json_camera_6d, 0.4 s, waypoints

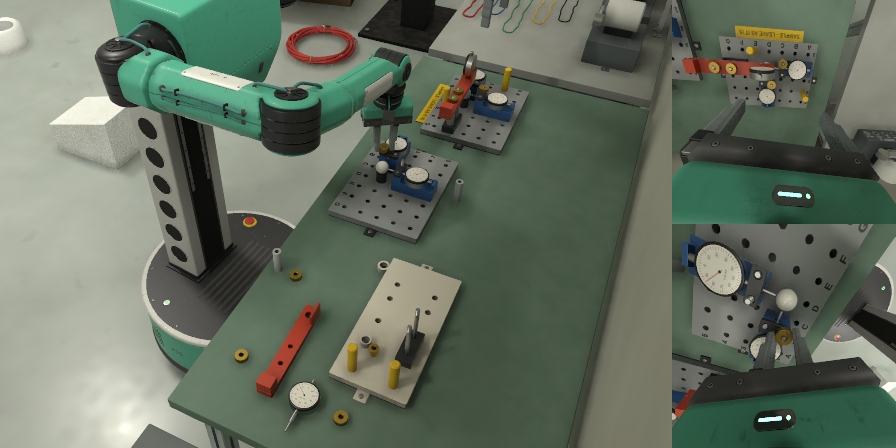R 114 -186 1518, 0 71 71, -99 9 -10, 25. L 394 -524 1594, 0 71 71, 53 -60 60, 110. Base. Camera 1028, 0 -71 -71
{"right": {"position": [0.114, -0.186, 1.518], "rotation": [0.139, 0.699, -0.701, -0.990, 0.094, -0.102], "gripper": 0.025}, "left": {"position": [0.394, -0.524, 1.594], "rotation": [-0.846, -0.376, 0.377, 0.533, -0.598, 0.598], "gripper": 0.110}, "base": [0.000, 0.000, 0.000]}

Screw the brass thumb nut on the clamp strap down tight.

{"right": {"position": [0.113, -0.188, 1.517], "rotation": [0.140, 0.698, -0.703, -0.990, 0.094, -0.104], "gripper": 0.035}, "left": {"position": [0.394, -0.524, 1.594], "rotation": [-0.846, -0.376, 0.377, 0.533, -0.598, 0.599], "gripper": 0.110}, "base": [0.000, 0.000, 0.000]}
